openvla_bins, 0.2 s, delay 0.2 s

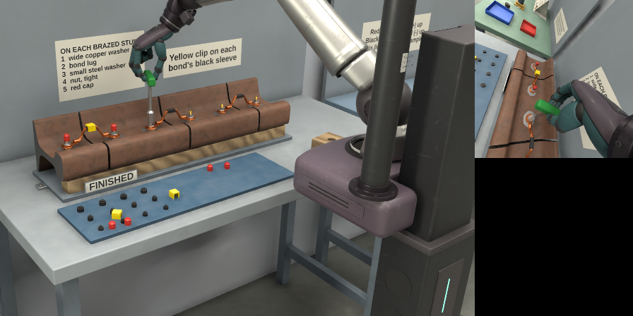R -231 -216 1658, -4 91 42, -97 6 -23, 14, tips 13 32 124, 23 60 124, 5 62 124, -10 43 56, -22 42 51. Base. Camera 1539, 4 -91 -41

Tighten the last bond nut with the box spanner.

129 128 129 124 197 159 0 128 128 128 128 128 128 128 128 128 128 128 128 128 128 128 128 128 128
